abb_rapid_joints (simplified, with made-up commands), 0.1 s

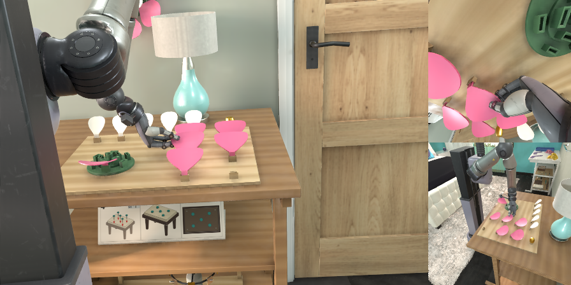R joints 132 11 12 129 -103 -57 20, 405 -272 860, 1 -97 -24, 32 23 -92, 0, tips 14 33 104, 18 46 105, 4 45 105, -10 43 103. Torso joints 747. Base. Camera -649 -340 1237, 94 -3 -35, -6 -100 -7
MoveAbsJ [131.9,10.7,12.3,128.8,-102.9,-57.1,20.0], v10, fine, tool0;
g_MoveTo 0.1;
Set_thumb [13.8,32.7,104.2];
Set_index [17.8,45.7,105.3];
Set_middle [3.9,45.0,105.1];
Set_ring [-10.4,43.0,103.2];
Set_torso [746.5];
Set_base [0.0,0.0,0.0];

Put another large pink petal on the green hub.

MoveAbsJ [136.5,11.6,13.2,129.4,-97.3,-57.6,15.4], v200, fine, tool0;
g_MoveTo 0.0;
Set_thumb [13.9,41.4,101.1];
Set_index [17.4,42.3,104.0];
Set_middle [3.9,44.3,104.6];
Set_ring [-9.9,40.3,102.1];
